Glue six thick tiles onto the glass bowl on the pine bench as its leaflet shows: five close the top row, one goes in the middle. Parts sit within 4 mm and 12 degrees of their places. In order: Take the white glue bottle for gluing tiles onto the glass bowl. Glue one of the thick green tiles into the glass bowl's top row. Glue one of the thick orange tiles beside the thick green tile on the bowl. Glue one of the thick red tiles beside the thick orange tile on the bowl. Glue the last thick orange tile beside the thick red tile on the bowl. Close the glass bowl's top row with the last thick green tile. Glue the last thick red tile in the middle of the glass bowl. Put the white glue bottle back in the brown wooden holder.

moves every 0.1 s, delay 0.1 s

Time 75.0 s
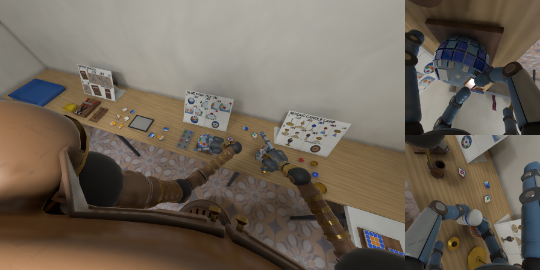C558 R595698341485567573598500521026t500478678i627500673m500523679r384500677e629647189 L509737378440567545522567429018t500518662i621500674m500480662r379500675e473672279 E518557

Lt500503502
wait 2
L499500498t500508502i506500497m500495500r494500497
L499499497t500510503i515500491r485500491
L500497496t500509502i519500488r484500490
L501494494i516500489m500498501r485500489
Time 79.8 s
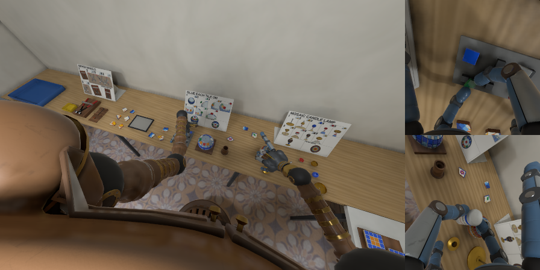C558 R595698341485567573598500521026t500478678i627500673m500523679r384500677e629646188 L459758419494599513567514427017t500518665i645500658m500482664r355500658e465664308 E518557

Li492500506m500504498r508500506
L500497500t500497499i492500506m500504499r507500505
L500493500i494500504
L499487499i495500504r504500503
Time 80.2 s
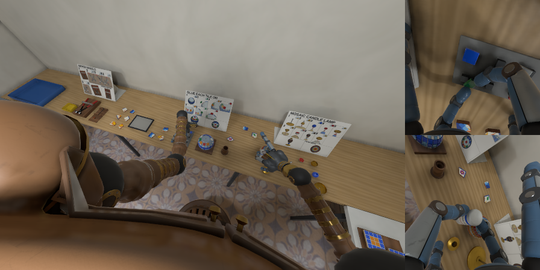C558 R595698341485567573598500521026t500478678i627500673m500523679r384500677e629646188 L459758419494599513567514427016t500518663i636500665m500482663r363500664e465665308 E518557

L500481498r503500503
L504472496501499501500
L510465492501498503500
L520464485502497506500m499505497r502500501
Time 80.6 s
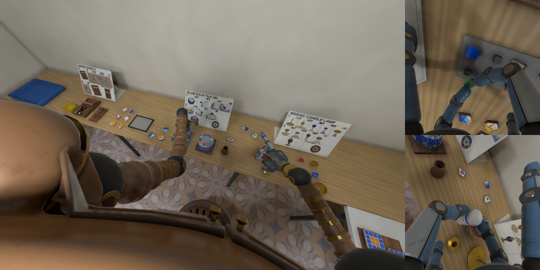C558 R595698341485567573598500521026t500478678i627500673m500523679r384500677e629646188 L460750419493599514567515428016t500517663i631500669m501482664r367500668e466666305 E518557

L529467480504496508500t500497498i498500501m499506496r502500501
L534473475504495509500i497500502r503500502
L537478473504495510500i495500503r506500503
L539482473504496510500i494500503r506500504
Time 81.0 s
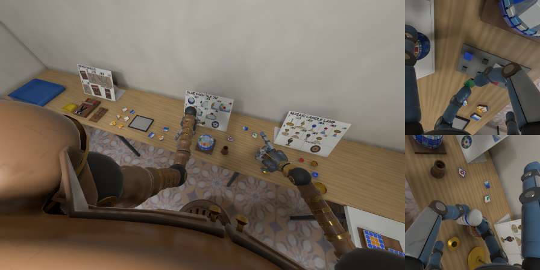C558 R595698341485567573598500521026t500478678i627500673m500523679r384500677e629646188 L469737412484597518569524432015t500518663i630500670m500483664r369500669e467670294 E518557

L540485473504496509500m500507496r506500503
L540488472504495509500i496500502r504500502
L540490472504495510500
L541493471504495510500
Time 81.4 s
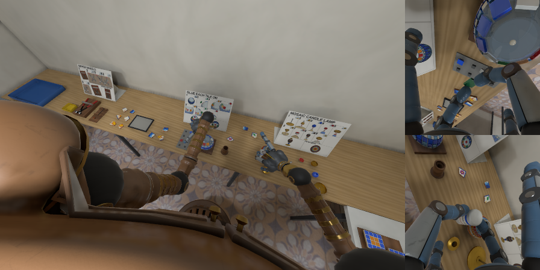C558 R595698341485567573598500521026t500478678i627500673m500523679r384500677e629646188 L488728399467591524569540440015t500518663i624500673m500483664r377500673e469671287 E518557

L542495471504495509500i498500501r501500501
L542497471504496509500e524495497
L541501472504496509500
L538508474504496509500
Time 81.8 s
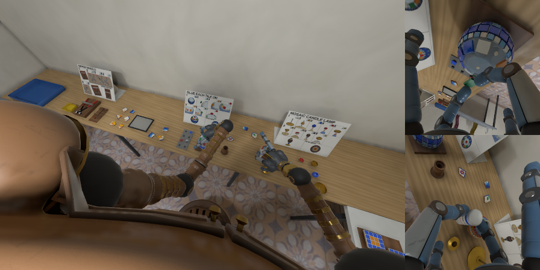C558 R595698341485567573598500521026t500478678i627500673m500523679r384500677e629647188 L506726387453584527566554448015t500518663i622500674m500483664r378500674e477670284 E518557

L531514478504496508500
L514519489503497505500
L499519500501499503500
L494511503
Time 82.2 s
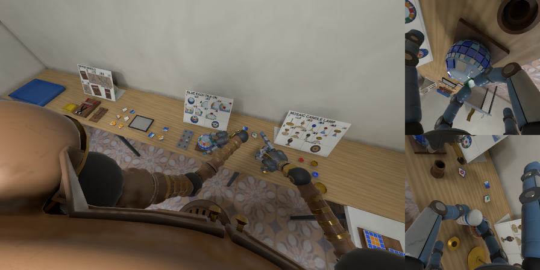C558 R594698341485567573598500521026t500478678i627500673m500523679r384500677e628647189 L519731379441576529562565455015t500518663i621500674m500483664r378500675e485667285 E518557

L496503501500500499500
Lm499506495
Rm502486493 Lt500498499i504500498m499505496r497500498
Li506500497r494500496
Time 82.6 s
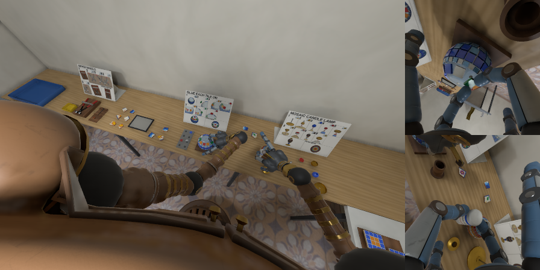C558 R595698341485567573598500521026t500478678i627500673m500523679r384500677e629647188 L518734380441575529561566456015t500518663i621500674m500483664r378500675e486666286 E518557

Li507500496r493500496
L498501500501500500500i506500497m500504497r494500496
Rm499486493 L496503501502499501500
L495503501503499502500
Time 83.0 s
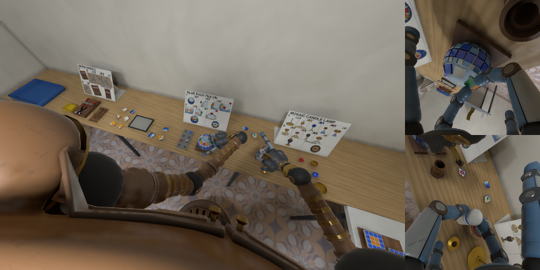C558 R595698341485567573598500521026t500478678i627500673m502523679r384500677e629647188 L518734380441575530561566456015t500518664i628500671m500483663r372500671e486667286 E518557

L495503502503499501500i501500499r498500499
L496503502503499501500
L496502501
L496502500
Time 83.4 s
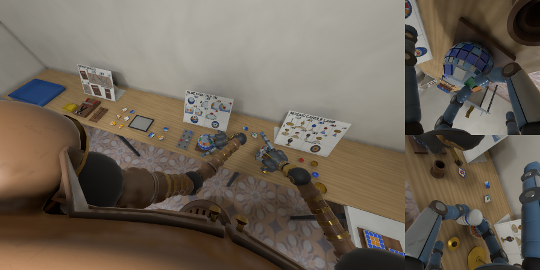C558 R595698341485567573598500521026t500478678i627500673m501523679r384500677e629647188 L516736381438572532560569460015t500518664i630500669m500483663r369500669e486666286 E518557

L496502501
L497502501
L496502501
L496502501
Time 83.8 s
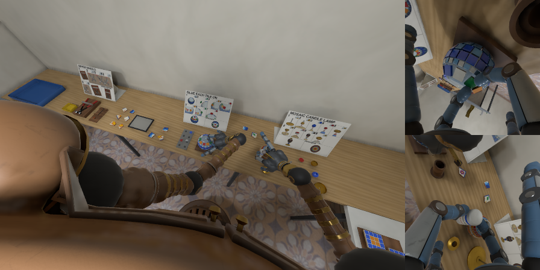C558 R595698341485567573598500521026t500478678i627500673m501523679r384500677e629647189 L515737381438572532560569460015t500518663i631500669m500483663r369500669e486666287 E518557

Li499500501r501500501
Lt500499499m500502499
Lt500500501i500500499m500501500r500500499
L497501501t500501500i500500499m500499500r500500499
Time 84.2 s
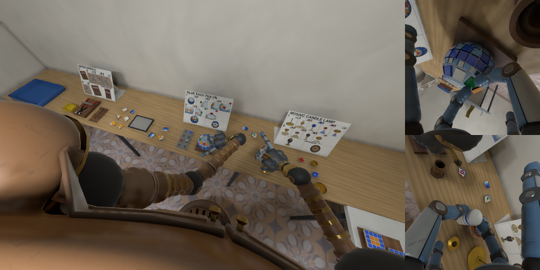C558 R594698341485567573598500521026t500478678i627500673m501523679r384500677e629647189 L515737382438572532560569460015t500518663i631500669m500483663r369500669e486666287 E518557

Li501500499r499500499
hold
hold
Lt500502502
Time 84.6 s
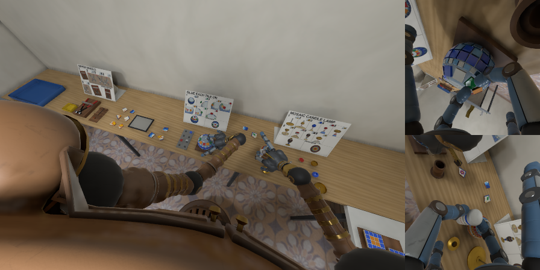C558 R594698341485567573598500521026t500478678i627500673m501523679r384500677e629647189 L515737382438572532560569460016t500518662i631500668m500482663r369500668e486666287 E518557

hold
hold
hold
Lt500502503
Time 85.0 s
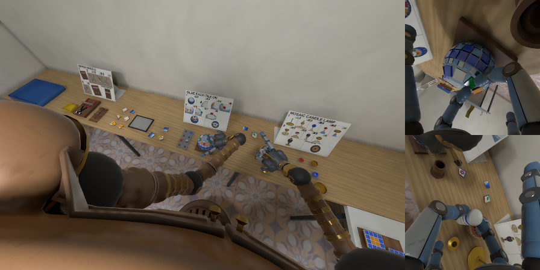C558 R595698341485567573598500521026t500478678i627500673m501523679r384500677e629647189 L515737382438572532560569460017t500518662i631500668m500482663r369500668e486666287 E518557

Lt500503503
hold
L497501500
Rm498486493 Lt500503503
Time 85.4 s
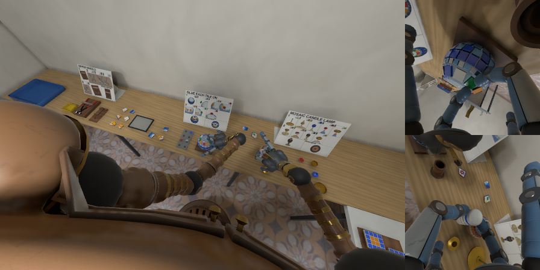C558 R595698341485567573598500521026t500478678i627500673m501523679r384500677e629647189 L515737382438572532560569460017t500518662i631500668m500482663r369500668e486666287 E518557

hold
Lt500504503
Lt500510503i502500499m500494500r498500499
Rm501486493 L498500499t500512503i508500495m500493500r492500495
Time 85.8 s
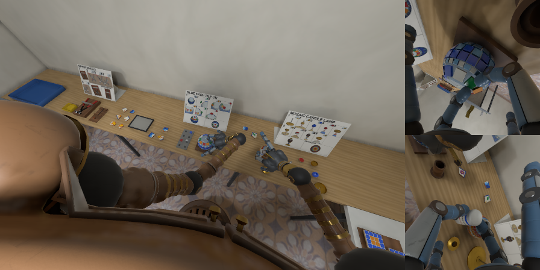C558 R595698341485567573598500521026t500478678i627500673m499523679r384500677e629647189 L515737382438572532560569460017t500518662i631500668m500482663r369500668e486666287 E518557

L500499498t500511503i510500493r490500493
L502497496t500508503i510500492r490500493
L505493494t500499500i507500494r493500494
L508488492t500495498
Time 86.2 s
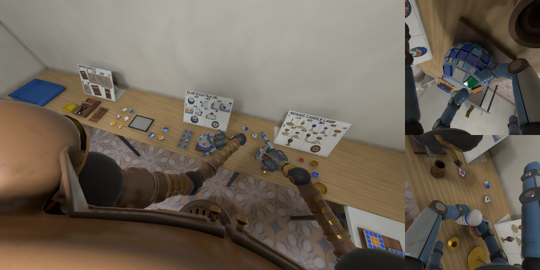C558 R595698341485567573598500521026t500478678i627500673m499523679r384500677e629647189 L516737381438572532560569460034t500530665i639500663m500476663r361500663e486666286 E518557

L501484494499499497500i503500498r497500498
L484480500497499493500
L467481507495498490500
L456486512494498488500
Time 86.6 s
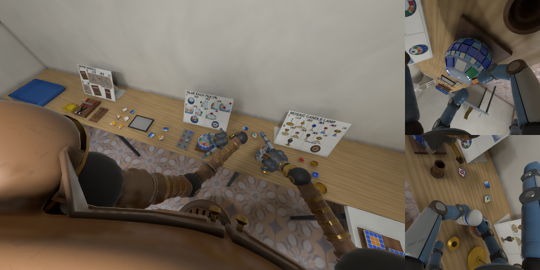C558 R594698341485567573598500521026t500478678i627500673m499523679r384500677e628647188 L517731379441574531563567460031t500526663i646500658m500475663r354500657e482668284 E518557

L451492514494498487500r498500498
L450495515495497487500r498500498
L451497515495497488500t500499500
L451500515494498488500
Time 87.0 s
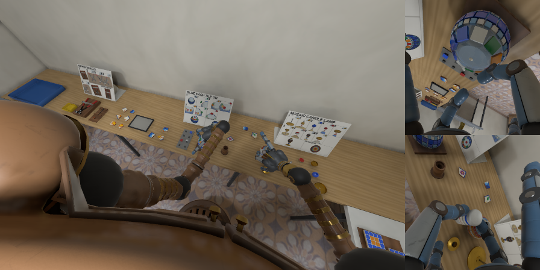C558 R595697341485567573598500521026t500478678i627500673m499523679r384500677e629647188 L497726385457588521576548457031t500525663i646500658m500475663r356500659e471672282 E518557

Rm502486493 L451503514494498487500r497500497
L451505514495498487500
L452508515495498487500
L453511515495497487500
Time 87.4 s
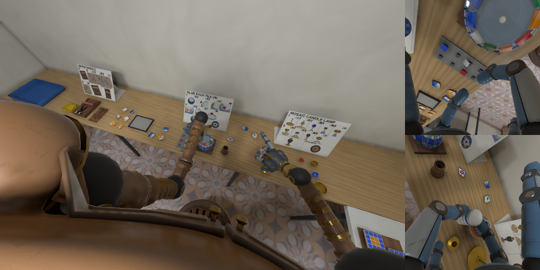C558 R595698341485567573598500521026t500478678i627500673m500523679r384500677e629646188 L476728391475596512585528455030t500525663i646500658m500475663r356500660e463673283 E518557

L456517513495497488500
L459524512495498488500e501494521
L468528510496499489500
L481529505497499493500
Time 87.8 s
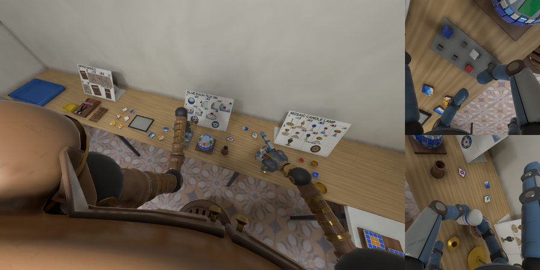C558 R595698341485567573598500521026t500478678i627500673m501523679r384500677e629646188 L458736397493600503590507457030t500525663i646500658m500475663r356500660e462672291 E518557

L490521501499499497500
L496509500
hold
Rm499486493
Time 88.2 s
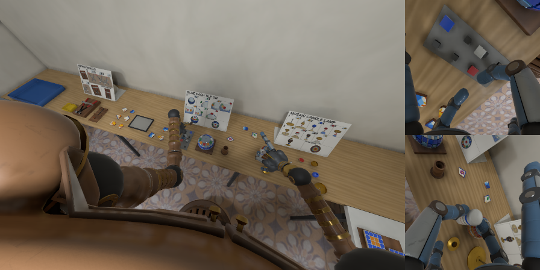C558 R595698341485567573598500521026t500478678i627500673m501523679r384500677e629646188 L453745398501600499591499458030t500525663i646500658m500475663r356500660e462670295 E518557

hold
L500505499
L502513500
L502518500
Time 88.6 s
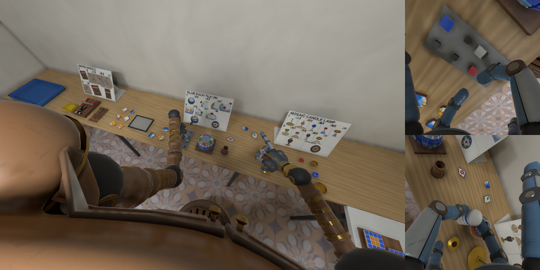C558 R595698341485567573598500521026t500478678i627500673m500523679r384500677e629646188 L453746398500600500591500458030t500525663i646500658m500475663r356500660e462671295 E518557

L501518499501501500500
L500515499
L500513499
L499510499
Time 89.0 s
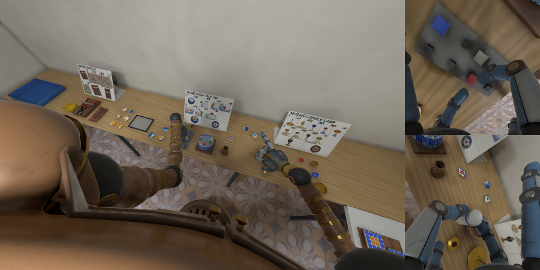C558 R595698341485567573598500521026t500478678i627500673m500523679r384500677e629646188 L454754398500600500590500457030t500525663i646500658m500475663r356500660e462670295 E518557

L499507499
L499504500
hold
L499500499
